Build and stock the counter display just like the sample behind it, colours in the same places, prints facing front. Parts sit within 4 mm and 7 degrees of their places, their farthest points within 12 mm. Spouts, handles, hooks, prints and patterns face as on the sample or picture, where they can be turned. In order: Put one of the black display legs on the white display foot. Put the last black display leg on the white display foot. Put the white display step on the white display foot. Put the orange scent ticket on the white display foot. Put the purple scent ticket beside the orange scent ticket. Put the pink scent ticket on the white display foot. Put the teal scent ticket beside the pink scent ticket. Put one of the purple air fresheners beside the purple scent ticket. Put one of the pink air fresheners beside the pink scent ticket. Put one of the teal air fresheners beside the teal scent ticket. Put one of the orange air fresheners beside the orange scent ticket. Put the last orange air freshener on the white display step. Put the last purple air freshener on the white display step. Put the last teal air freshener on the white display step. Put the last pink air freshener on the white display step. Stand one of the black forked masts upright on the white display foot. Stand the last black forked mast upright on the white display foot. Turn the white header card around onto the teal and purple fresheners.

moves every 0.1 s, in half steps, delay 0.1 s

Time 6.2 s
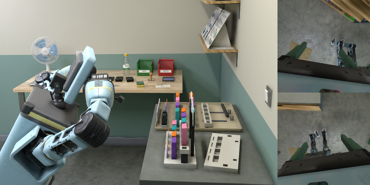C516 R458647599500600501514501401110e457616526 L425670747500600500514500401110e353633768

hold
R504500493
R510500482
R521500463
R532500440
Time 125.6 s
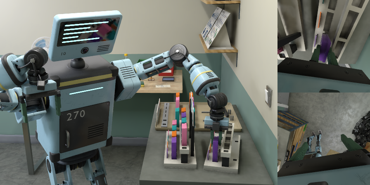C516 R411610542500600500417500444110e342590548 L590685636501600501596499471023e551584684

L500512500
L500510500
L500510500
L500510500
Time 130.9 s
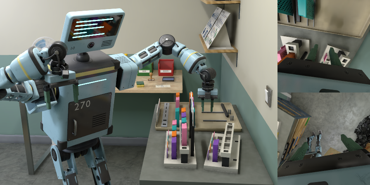C516 R422610578500600500423500436110e353590578 L596675729500600501598500483038e541582764

L483502604
L469502602503498500500
L460506600503496500500
L459504599
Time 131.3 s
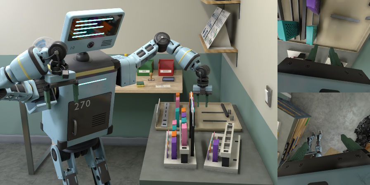C516 R421610578500600500423500436110e353590578 L592675748500600501599500484038e533580777

L456504599
L456504599502498501500
L456504599
L456504599500498500500
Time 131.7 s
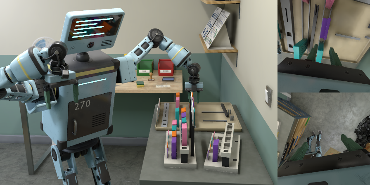C516 R421610578500600500423500436110e353590578 L582676773500600501599500485038e523574785

L456504599500498500500
L457504597502498501500
L457504597502498501500
L459504596
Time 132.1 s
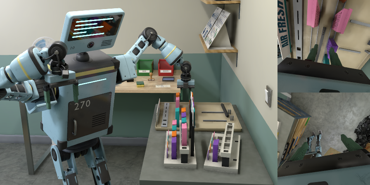C516 R421610578500600500423500436110e353590578 L572677794500600501599500487038e513573792

L461504587500498500500
L465502575
L476502553502498501500
L486500532
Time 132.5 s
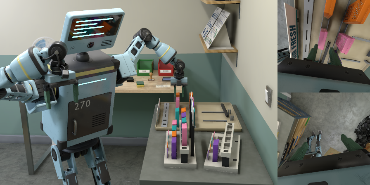C516 R421610578500600500423500436110e353590578 L564678810500600501599500488038e505574798

L493500515
hold
hold
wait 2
L501510498
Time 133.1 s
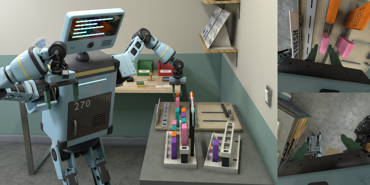C516 R421610578500600500423500436110e353590578 L562678815500600502599500488038e503575799

L503522500
L502538501
L502546501
L500538500
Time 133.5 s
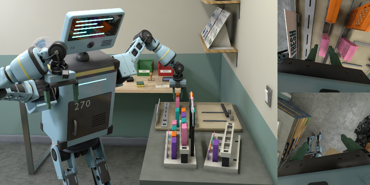C516 R421610578500600500423500436110e353590578 L562684815500600502599500488038e505577800

L500524500
L500512500
hold
hold
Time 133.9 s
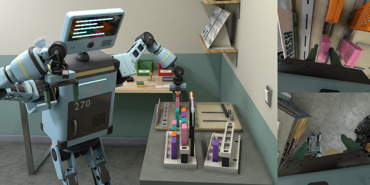C516 R421610578500600500423500436110e353590578 L562689815500600502599500488038e508580800

L500500500500500500462
hold
hold
hold
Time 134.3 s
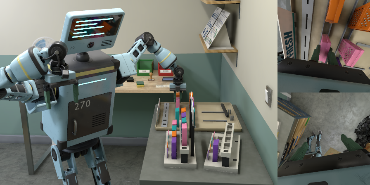C516 R421610578500600500423500436110e353590578 L562689815500600502599500488023e508580800

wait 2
L500488500
L500474500
L500456497
L502444491
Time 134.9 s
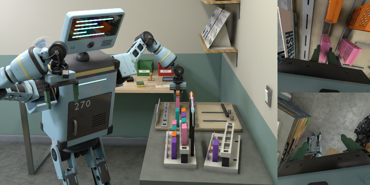C516 R422610578500600500423500436110e353590578 L563687815500600502599500488023e507579800

L509442474
L516442453500502500500
L523442436500504500500
L528440424500504500500
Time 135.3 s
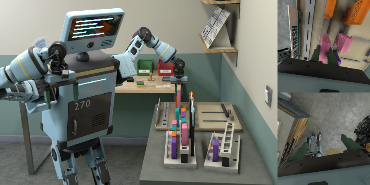C516 R421610578500600500423500436110e353590578 L564674809500600502599500488023e504572797

L530440418500504500500
L530444415499504502500
L532454412497504500500e518478463
L535466406498504499500e527482462
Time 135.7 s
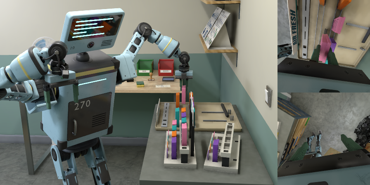C516 R421610578500600500423500436110e353590578 L571661792500600502599501485023e505565790

L536480402500504500500
L536490402500504500500
L536500402500504500500
L537502400498504499500
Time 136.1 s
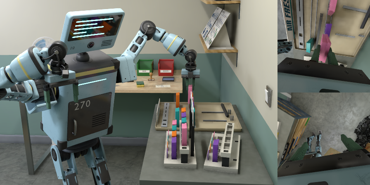C516 R421610578500600500423500436110e353590578 L579656771500600502598501482023e513562782

L537504400498504499500
L536508402498504499500e548512452
L536514402498504499500e551516446
L534518401500504500500e552520444
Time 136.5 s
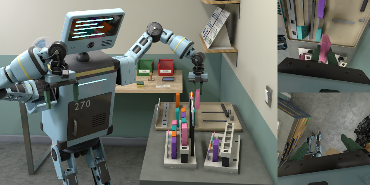C516 R421610578500600500423500436110e353590578 L586657751500600502598500479023e524564773

L536518402500504500500e550524443
L534522403498504499500e549526439
L534526403498506499500e548530431
L536522402e541528427
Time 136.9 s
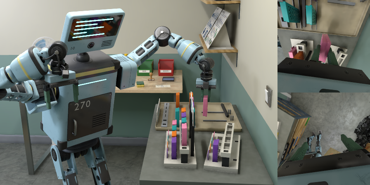C516 R421610578500600500423500436110e353590578 L594661730500600502597500476023e535570759

L536522402498504499500e539532420
L536522405498504499500
L531528414498504499500
L526532425498504499500
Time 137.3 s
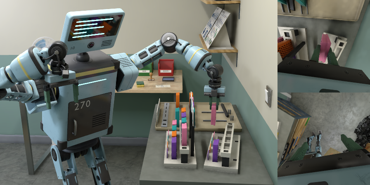C516 R421610578500600500423500436110e353590578 L602666709500600501596500473023e544577742

L519542446
L513550466500502500500
L507544485
L504530495
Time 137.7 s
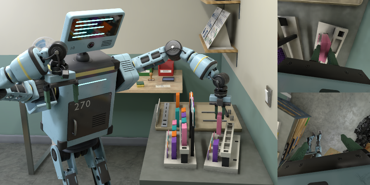C516 R421610578500600500423500436110e353590578 L607676694500600501596500471023e548586730

L500514500
L499504502
hold
hold
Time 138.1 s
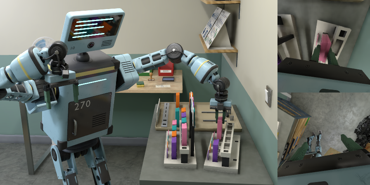C516 R421610578500600500423500436110e353590578 L607680693501600501596500471023e549589729

hold
L500502500
L503506500
L503508500
L500510500
L500512500
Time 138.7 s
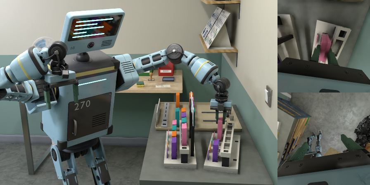C516 R421610578500600500423500436110e353590578 L608681693501600501596500471023e550590728

L500512500
L500510500
L500510500
L500510500
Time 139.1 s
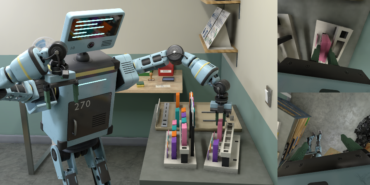C516 R421610578500600500423500436110e353590578 L608684693500600501596500471023e550591728

L500510500
L500510500
L500510500
L500510500
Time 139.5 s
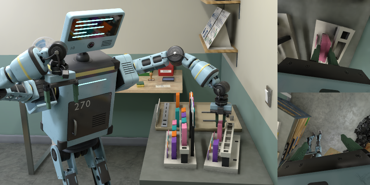C516 R421610578500600500423500436110e353590578 L608686693500600501596500471023e550592727

L500510500
L500508500
hold
hold
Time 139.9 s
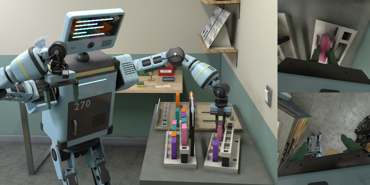C516 R421610578500600500423500436110e353590578 L608688693500600501596500471023e551594727

L500502500500502500510
L500502500500502500508
hold
hold
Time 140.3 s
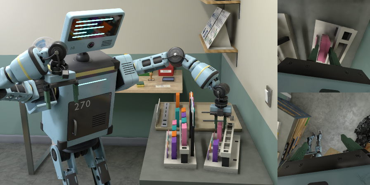C516 R421610578500600500423500436110e353590578 L608689693501600501595500470031e551594727

L501492498
L500482500
L500466500
L497450503
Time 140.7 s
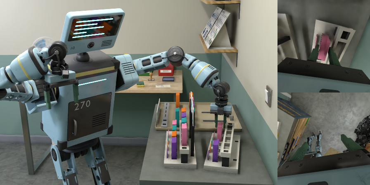C516 R421610578500600500423500436110e353590578 L608686693501600501595500470031e551593727

L492444509500498500500
L485450521
L473464538500496500507
L461480556500496500500
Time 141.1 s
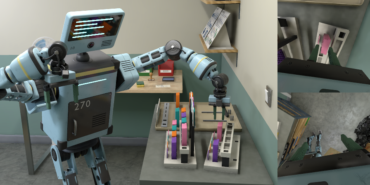C516 R421610578500600500423500436110e353590578 L605675696501600501596499471032e548585732

L448496568500494500500e474454562
L440504578500494500500e470456564
L436506582502494501500e467462567
L435508584502494501500e463464566
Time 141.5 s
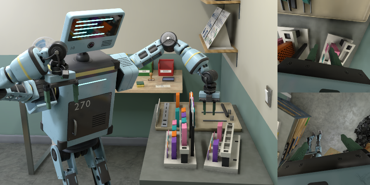C516 R421610578500600500423500436110e353590578 L593674712501600501597499475038e542575745

L436508585500494500500e461466559
L436508585500492500500e458468553
L436508585502492501500e457470548
L435506584502494501500e457470542
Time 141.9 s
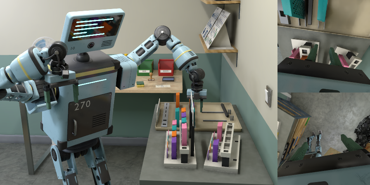C516 R421610578500600500423500436110e353590578 L581676728502600501598499480038e534567759

L438506583500494500500e455472538
L438508583500494500500e456476536
L439508579500494503500e459480531
L445504571502494501500e461482527
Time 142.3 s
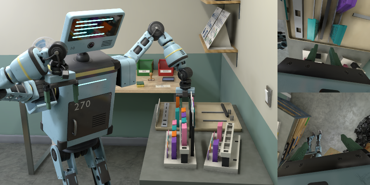C516 R421610578500600500423500436110e353590578 L566677746501600500599499484038e524561768

L456508555502496501500e472490521
L473504535500498500500e481492513
L486502520
hold
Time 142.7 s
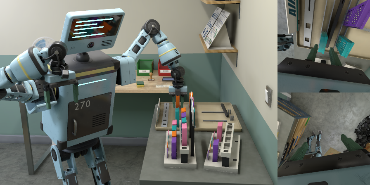C516 R421610578500600500423500436110e353590578 L556678758501600500599499487038e517559773

L499500502
hold
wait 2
L498508499502498501500
L497520500503496503500
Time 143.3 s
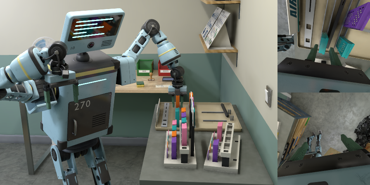C516 R421610578500600500423500436110e353590578 L556678759501600501599499487038e516558773

L497534500
L500544500
L500538500
L500526500
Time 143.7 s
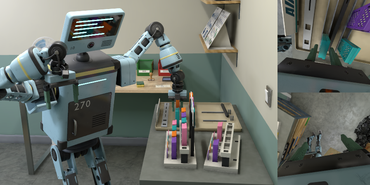C516 R421610578500600500423500436110e353590578 L556685759499600502599501489038e522562771

L500512500
hold
hold
L500500500500500500462
hold
